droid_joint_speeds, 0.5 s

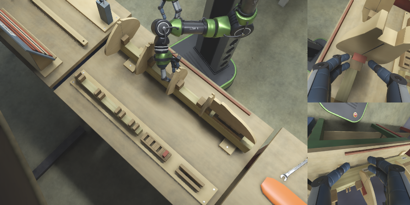R joints -63 -44 130 -33 -80 -37, 227 -72 142, 29 50 -81, -48 81 33, 41, tips 0 -29 145, 12 29 147, -12 29 146. L joints -25 -7 110 -52 -92 -140, 403 216 176, -17 45 -87, 85 51 9, 42, tips 0 30 145, 12 -29 147, -12 -28 147. Torso joints 725. Base. Camera 783 665 1424, -18 -29 -94, -84 54 -1

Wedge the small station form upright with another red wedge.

[0.01, 0.00, 0.00, 0.00, 0.01, 0.00, 0.67, 0.000, 0.000, 0.000, 0.000, 0.000, 0.000, 0.000, 0.000, 0.000, 0.00, 0.11, 0.04, -0.02, -0.09, -0.11, 0.61, 0.000, -0.002, 0.001, 0.000, 0.000, 0.000, 0.000, -0.002, 0.001, 0.000, 0.000, 0.000, 0.000]
